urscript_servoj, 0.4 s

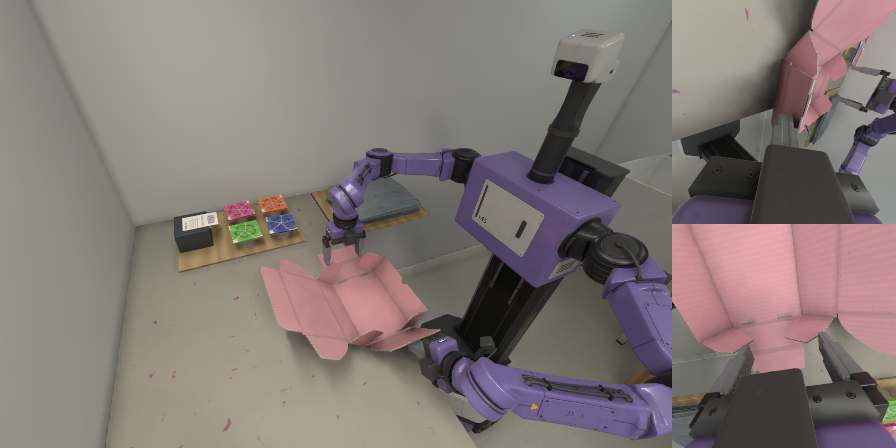R joints 87 34 102 85 -51 -123 2, 562 -147 925, 1 0 -100, 100 1 1, 94. L joints 65 62 114 96 -32 -79 45, 525 180 914, 1 -79 -61, 1 -61 79, 0. Torso joints 675. Base. Camera 864 459 1562, -33 -72 -61, -92 39 3
servoj([1.5120, 0.5864, 1.7730, 1.4751, -0.8954, -2.1491, 0.0390]) # right
rq_move(1) # right
servoj([1.1367, 1.0870, 1.9829, 1.6677, -0.5532, -1.3831, 0.7864]) # left
rq_move(255) # left
set_torso([0.675])
set_base([0.000, 0.000, 0.0000])

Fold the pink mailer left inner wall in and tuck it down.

servoj([1.5179, 0.5637, 1.7520, 1.4224, -0.8300, -2.1779, 0.0447]) # right
servoj([1.1356, 1.0904, 1.9824, 1.6716, -0.5530, -1.3810, 0.7856]) # left
set_base([0.000, 0.000, 0.0001])
